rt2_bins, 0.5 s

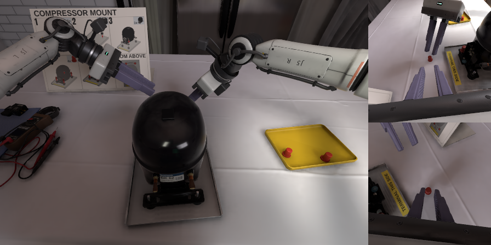R 636 18 804, 30 49 -82, 85 -52 0, 25. L 627 142 858, 12 -76 -64, -99 -16 0, 25. Base. Head 3 44. Camera 153 5 1166, 72 4 -69, 6 -100 0

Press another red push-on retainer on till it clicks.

0 142 43 136 136 123 81 206 136 69 100 126 128 130 204 128 128 128 128 128
